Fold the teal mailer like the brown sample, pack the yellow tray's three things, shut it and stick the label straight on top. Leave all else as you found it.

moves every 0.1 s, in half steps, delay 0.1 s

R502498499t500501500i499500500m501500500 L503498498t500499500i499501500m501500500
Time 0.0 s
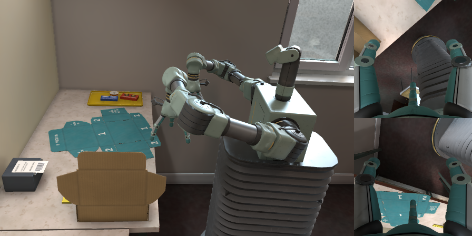C526 R532670637500600500499500400142t500418647i571541647m429541647e581633682 L509657536500600500501500600142t500582647i571459647m429459647e527601467

R476498490501494504500t500509500i492496500m508496500 L504498492500490500500t500491500i492505500m508505500
R434500478502484510500t500512500i490494500m510494500 L508500480500476500500t500488500i490506500m510506500
R397500467501476516500t500511500i491494500m509494500 L509502472500462500500t500489500i490505500m510506500
R381502461503472518500t500508499i491495499m509495499 L509502464500456500500t500492500i490505500m509505500
R378502461502472520500t500506500i491495500m509495500 L510502466500456500500t500494500i490505500m510506500
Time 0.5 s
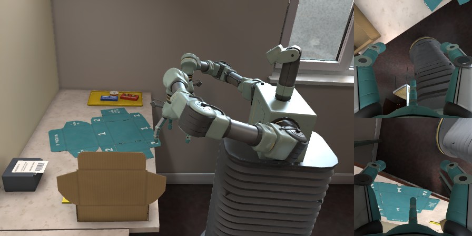C526 R519671633494600500509501400123t500431647i560535647m440535647e574634679 L510657532500600500485500599123t500569647i560465647m440465647e527602465

R381502461502472520500t500505500i491495500m509495500 L512500468500456500500t500495500i492505500m509505500
R382502463502472520500t500506500i490494500m510494500 L514500468500456500500t500495500i497502500m503502500
R380502464503472522500t500507500i490494500m510494500 L512500468500456500500t500493500i498502500m502501500
R379502462503470522500t500508500i491495500m509495500 L510502466500456500500t500499500i493505500m507504500
R379502462503470522500t500508500i496498500m504498500 L510502466500456500500t500486500i475515497m525514497
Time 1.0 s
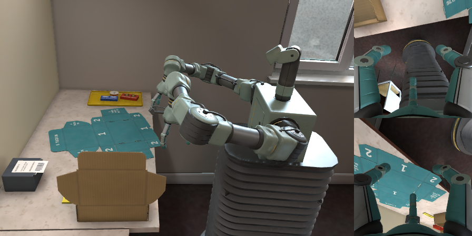C526 R488672625478597499532506406091t500442647i544526647m456526647e554636667 L512658524500600500449500586101t500560647i550471647m450471647e529604456

R379502462502472520500t500508500i497498500m503498500 L510502466500456500500t500499500i499501500m501501500
R380502464502472520500t500499500i499499500m501499500 L512502468500456500500t500500499i507496500m493496500
R380502464502472520500t500506500i485491498m515491498 L512502468500456500500
R380502464502472520500t500504500i499500500m501500500 L512502468500456500500
R380502464502472520500i502501500m498501500 L512502468500456500500
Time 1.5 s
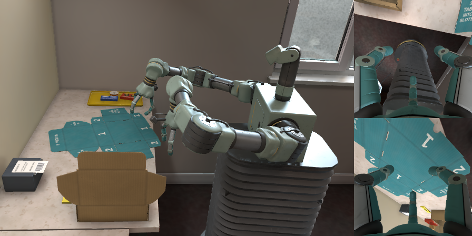C526 R463673618466594494550513414074t500449647i536521646m464521646e543637656 L513659518500600500425500566098t500558646i549472647m451472647e531606451

R380502464503472522500 L513502466500456500500
R380502464503472522500 L512502468500458500500
R384500466502472520500 L512502468500458500500
R407500472500478517500 L510502469500458500500
R447498483501488512500 L510500469500458500500
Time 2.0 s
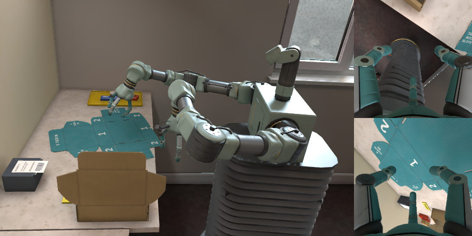C526 R435674610455588487565522427080t500451647i541524647m459524647e530637636 L515660511500600500407500537100t500558646i550471647m450471647e534608444

R481498494 L513500469498458501500
L513500469498456501500
L513502469500456500500
L510502469500456500500
L510502469500456500500
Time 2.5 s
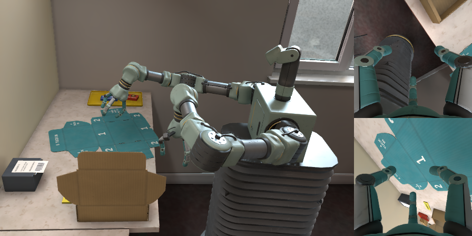C526 R430674609452587486566525429080t500451647i541524647m459524647e527636629 L518661504500600500400500504100t500558646i550471647m450471647e537611438

L510502469500456500500
L513502469500456500500
L513502469500456500500
L513502469500456500500
L510500469500456500500
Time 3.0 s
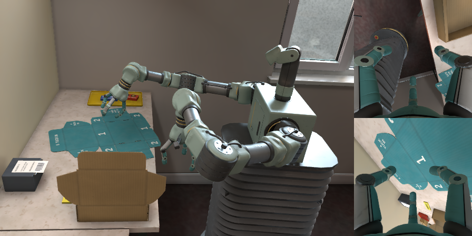C526 R430674608452587486566525429080t500451647i541524647m459524647e527636629 L520662496500600500405500470100t500558646i550471647m450471647e541614431

L509500474500464500500
L506500484500478500500
hold
hold
hold
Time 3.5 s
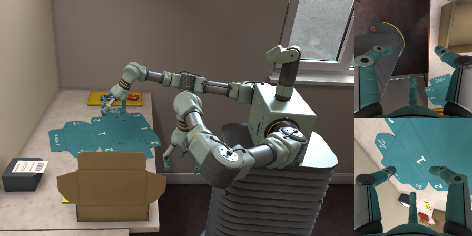C526 R430674608452587486566525429080t500451647i541524647m459524647e527636629 L520662492500600500413500451100t500558646i550471647m450471647e544616427

hold
hold
R507494500 L506496501
L506494501
R507494500
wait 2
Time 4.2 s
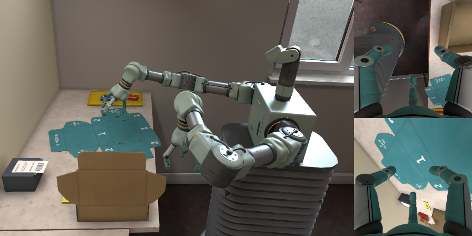C526 R430674608452587486566525429080t500451647i541524647m459524647e527636629 L521662492500600500413500451100t500558646i550471647m450471647e544615427

hold
R503492501 L503494501
R503480501e496486491 L503480501e493490505
R504462499e496468491 L503462501e493472505
R504446499e496450491 L501446502e495454503
R504436499e496442491 L503436501e496442505
R506436501e495442489 L503436501e498442504
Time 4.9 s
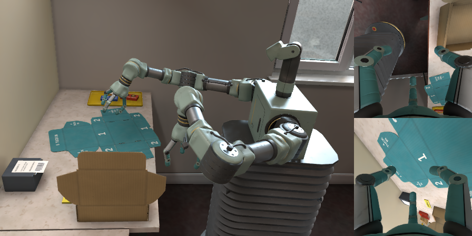C526 R430668608452587486566525429080t500451647i541524647m459524647e527631629 L521656492500600500413500451100t500558646i550471647m450471647e544611427

R503438501e495444489 L503440501e498444504
R503448501e495450489 L503450501e498452504
R503456501e496456491 L503456501e497460502
R504462499e497460492 L503462501e497462502
R504472499e497468492 L503472501e496470501
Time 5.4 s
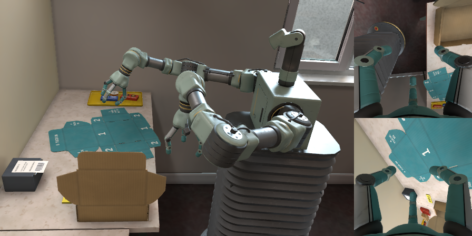C526 R430656608452587486566525429080t500451647i541524647m459524647e527619629 L521644492500600500413500451100t500558646i550471647m450471647e544599428

hold
hold
hold
hold
hold
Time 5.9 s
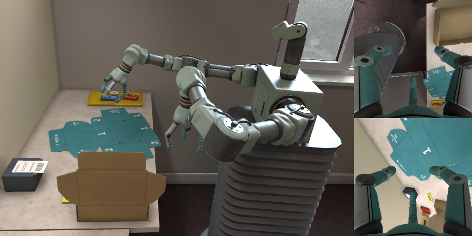C526 R430653608452587486566525429080t500451647i541524647m459524647e527615630 L521641492500600500413500451100t500558646i550471647m450471647e544595427

hold
B501497501
B504489503
B508478506
R501500509 B512467509
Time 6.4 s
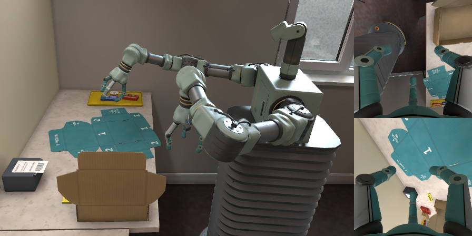C526 R429652610452587486567526430080t500451647i541524647m459524647e525615633 L520641495500600501413500450100t500558646i550471647m450471647e543595431

B516457511
B519449513
B521443515
B522440516
B523439516
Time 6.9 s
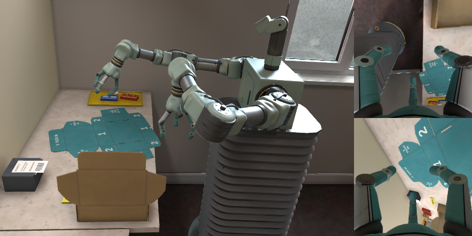C526 R416653627453587483570525433080t500451647i541524647m459524647e514615651 L513641516500600500416500447100t500558646i550471647m450471647e540595450

B522441515
B521445514
B518451513
L504498495500500500500 B515459511
B511469508
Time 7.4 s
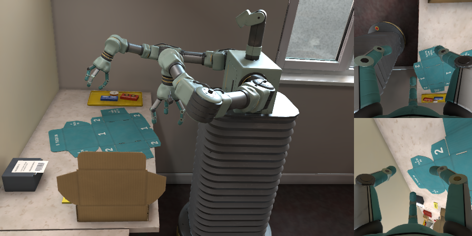C526 R400653646454587480573525437080t500451647i541524647m459524647e496615675 L503641541500600500419500442100t500558646i550471647m450471647e534595476

B507480505
L505498494 B503491502
hold
hold
hold
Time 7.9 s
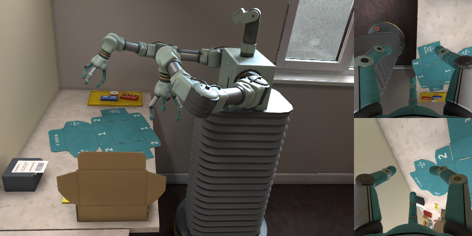C526 R397652650454587480574525438080t500451647i541524647m459524647e491615683 L501641545500600500419500441100t500558646i550471647m450471647e532595484

hold
hold
hold
hold
hold
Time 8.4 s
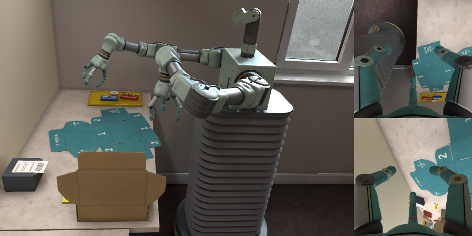C526 R397653650454587480574525438080t500451647i541524647m459524647e491615683 L501641546500600500419500441100t500558646i550471647m450471647e531595484

R506542501 L468524503499488506500
R505588504 L431552506500474510500
R505624507 L406572512500464514500
R503628508 L400576511500462514500
R505626507 L401574512500462517500
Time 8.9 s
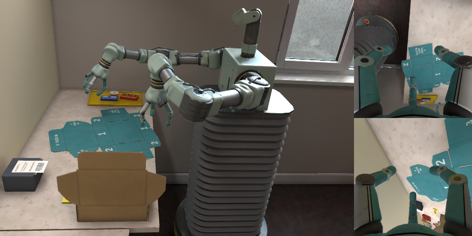C526 R397668651454587480574525438080t500451647i541524647m459524647e492623683 L488650547494600499430496429101t500558646i550471647m450471647e528600487

R506616508 L405572510500464517500
R506578505 L405572510500464517500
R507536503 L404574508499464516500
L402574510499462516500
L400574511500462517500
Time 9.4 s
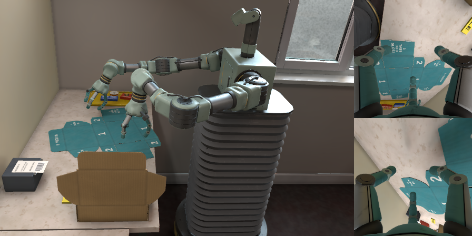C526 R397688652454587480574525438080t500451647i541524647m459524647e493634681 L465667549484599496453489412101t500558646i550471647m450471647e519611495

L401574512500462517500
L403574511500462517500
L403574511500464517500e463550577
L408568511501466516500e464542581
L437546507501476512500e475528562
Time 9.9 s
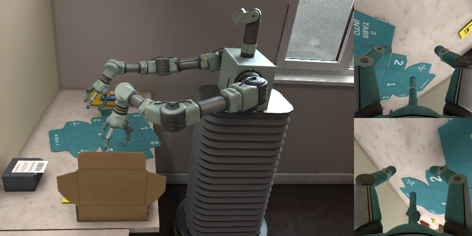C526 R397688652454587480574525438080t500451647i541524647m459524647e494634681 L440686552474596489485485402101t500558646i550471647m450471647e510625513

Le487514534
hold
L502496499
hold
R504498499 L502498499
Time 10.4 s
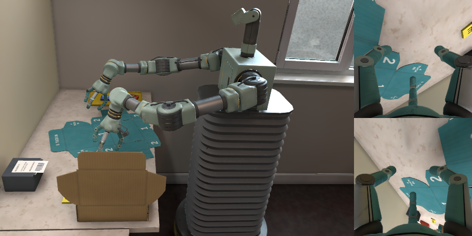C526 R398688652454587480574525438080t500451647i541524647m459524647e494634681 L436689553472595488491485402101t500558646i550471647m450471647e508627516

R504510499 L503510501
R506524498 L506524501
R506534498 L507534503
R507534495 L507536503500498500500
R508530497 L508530504
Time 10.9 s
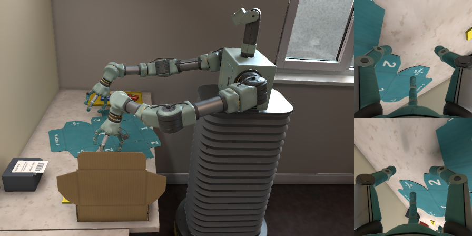C526 R398693652454587480574525438080t500451647i541524647m459524647e494637679 L437695553472595488491485402101t500558646i550471647m450471647e509630517

R512524496 L507526507e498508511
R523514494 L510514515e493500515
R530504491 L510506522i500499500e493494515
R524502493500498500500 L509504520
R514500495i503503501 Li502495500
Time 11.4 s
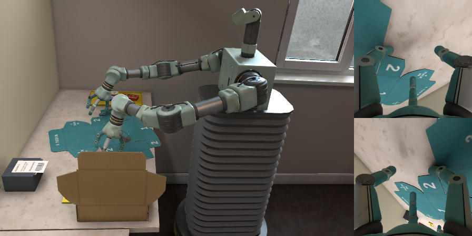C526 R401697650454587480574525438078t500451647i539522646m459524647e496640683 L438698556472595488491485402098t500558646i547475646m450471647e508630518

Li504494501
Ri504504501
Ri505505501 Li505493501
R504500499 Li505493500 B499500500
Ri506506500 Li506493500 B491500500
Li506493500 B479500500
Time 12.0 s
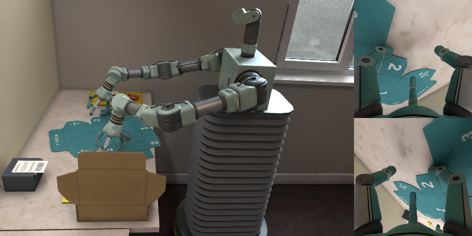C526 R401697650454587480575525439078t500451647i539522647m459524647e496640683 L438698556472595488491485402098t500558646i548473647m450471647e508630518

Ri508508501 Li508492500 B471500500
Ri510509501 Li512492500 B475500500
Ri510508501 Li512493499 B487500500
Ri507505500 Li508496499
Ri503502500 Li504499499
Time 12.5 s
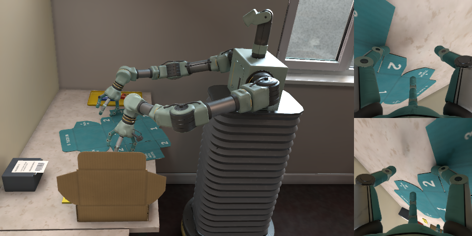C526 R414695652454586480575526439083t500451647i544527647m459524647e507641684 L451697558471595488492485402104t500558646i553467647m450471647e519630520

Li501500500
Ri503501501 Li495501502
Li491503503
Ri504501501 Li489504503
Li488505502
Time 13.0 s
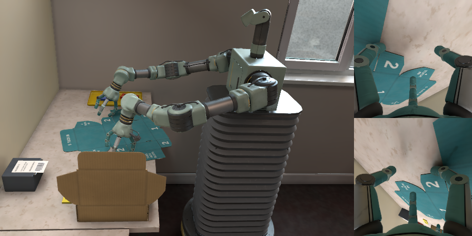C526 R412696651455587480575525439081t500451647i542526646m459524647e506640683 L449697558474596489491486401108t500558646i560466645m450471647e518629520

Li488505502
Ri505501501 L501506497i490505501
Li492504501
hold
R506498501500500500500i504500501 L502498499500500500500
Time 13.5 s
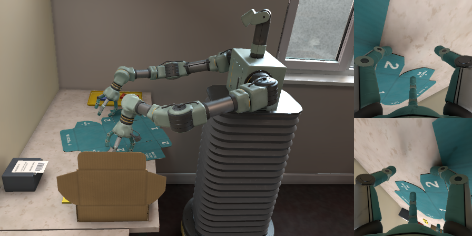C526 R412696651455587480575525439081t500451647i542525646m459524647e506640683 L449698558473596488491485401099t500558646i547472646m450471647e518630520

R517502507502504499500 L504500499498504501500i499501501
R532506512502510496500 L506502498499508503500i500500501
R556508514503516493500 L510502493498516504500i502499501
R576508511504520488500i506503501 L511502485499520503500i503499501
R591508508506526484500 L510502479499526503500i506499500
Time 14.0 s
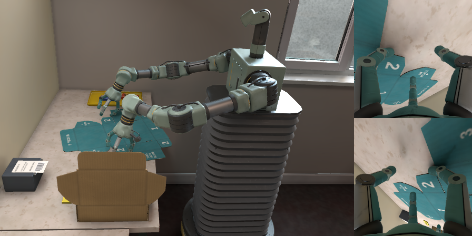C526 R418697652456588484571523434078t500451647i539521647m459524647e510642691 L450698558472595490485485402096t500558646i543472647m450471647e519630517

R598508505506528481500i508506501e519496548 L511502478499528503500i508499500
R600508504506528481500e516490545 L511504480498528501500i509499500
R593508504505524482500i509507501 L510504483498526501500i509500500
R574508502503520486500i509508501 L509504489498520501500i510500500
R553508502500514490500i510508500 L508504490498514501500i510500500
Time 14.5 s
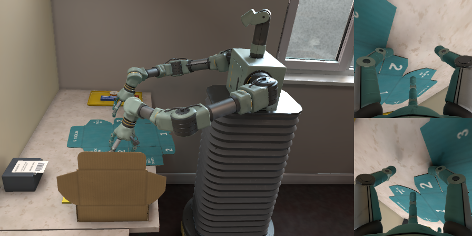C526 R436698653465593494561518423078t500451647i539521647m459524647e513641700 L451698555470595495468485406098t500558646i545471647m450471647e522630512

R532508500 Li510499500
Ri510508500 Li510499500
Ri511508500 Li511499500
Li511498499
Ri512509501
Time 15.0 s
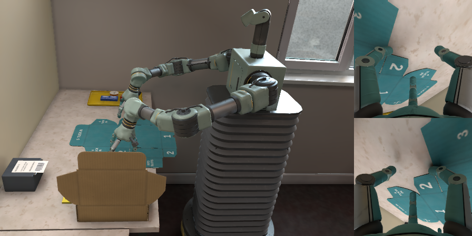C526 R442698654469595496557516419079t500451647i540523646m459524647e514640702 L451698554470595497463485409099t500558646i548472647m450471647e522629511

Li511498499
R506498501 L505498497i510498499
R504484499i512509500 L502484496
R503470493502494499500 L513464505502506503500t500491501i494503501m507504500
R503458483504484495500 L535444522506514505500t500487501i488504501m510506500
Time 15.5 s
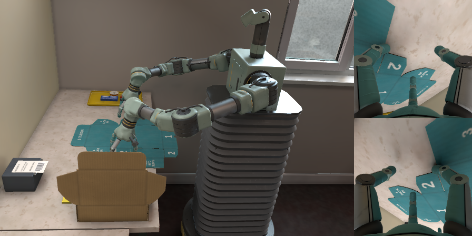C526 R443697654469595496557515419085t500451647i548529647m459524647e514640703 L451697554470595496462485409104t500558646i556471646m450471647e522629511

R502458472505472494500i501501500 L566446542513522508500t500489500m510506500
R502472464507464493500i493495500 L589468558517530510500i490504500m510506500
R501490460508460490500i491493500 L603490567518536512500t500496500i490505500m509505500
R500500458509458489500i492494500 L606500572519540514500t500496500i490506500m505502500
R501504460509458489500i495496500 L607502574521540512500t500495500i496503500m504502500
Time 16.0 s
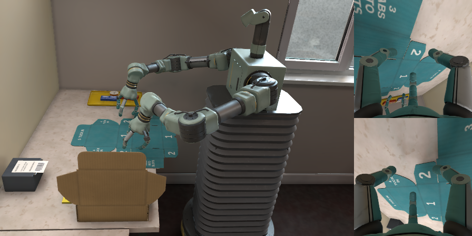C526 R443692647476597494576515436083t500452647i545527647m459524647e510634698 L468689565464592513445490417071t500545647i539478647m464479647e528628501

R501504460508456490500 L607502574521540512500t500495500i496502500
R501504460508458490500 L607504574520540511500t500497500i496502499m504503499e533536477
R501502460508458490500 L607504574520540511500t500489498i485509496m514508496e529536482
R501502460508458490500 L607504574521540512500t500496499i495503499m505503499e528538488
R501504460508458490500 L607504574521540512500t500501500i502498501m497498501
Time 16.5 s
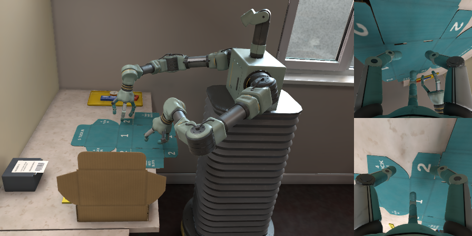C526 R443693638487599495593510466080t500452647i542524647m459524647e505631688 L491690583463585538423495437049t500535646i527484645m473484645e536636494

R500504458508458490500 L607502574521540512500t500504501
R503504459508458490500 L607502574521540512500i505497501
R503504459508458490500 L585502560517532510500
R501504460508458490500 L552500537
R502502467506466491500 L520498515504508502500e499502503
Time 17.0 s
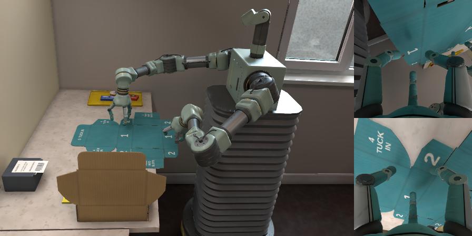C526 R443695628497600498600503499080t500452647i542524647m459524647e501628674 L514691598470574560408495460060t500538647i532481647m467481647e542647494

R502500482504480495500
R503498493502492499500
hold
hold
hold
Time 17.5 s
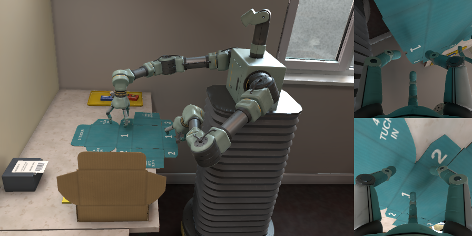C526 R442696625500600500599500511080t500452647i542524647m459524647e500627666 L515691599471574561408495462060t500538647i533481647m467481647e542647494

hold
R502498503
hold
R502498503
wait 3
R510508500 L510538500
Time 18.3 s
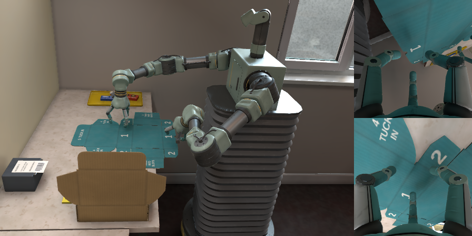C526 R442696625500600500599500511080t500452647i542524647m459524647e500627666 L515691599471574561408495462060t500538647i533481647m467481647e542647494

R516518501 L516572499
R514528503500502500500 L508572497
R508530502 L491538497
R506534501 L473510497e490490502
R504532502 L464496498
